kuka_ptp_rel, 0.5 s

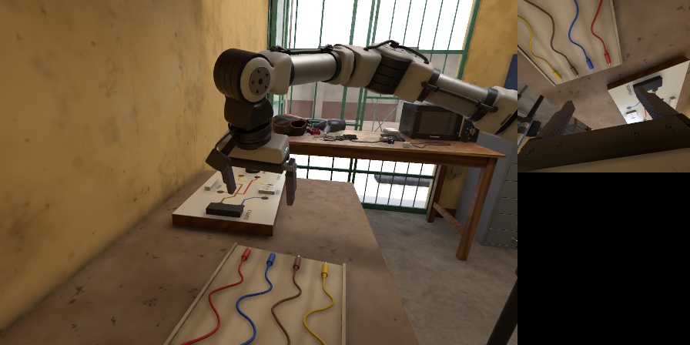R joints 8 111 -103 75 103 -104 -26, 771 209 161, 0 -38 -92, 100 -2 1, 110. Torso joints 595. Base. Camera 607 671 360, 33 -89 -31, -94 -35 3

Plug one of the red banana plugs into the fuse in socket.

PTP_REL {A1 -0.30, A2 -0.25, A3 -0.19, A4 -0.66, A5 -0.07, A6 -0.16, A7 -0.40}
SET_base({forward 39.6, left 3.8, turn_left 3.78})
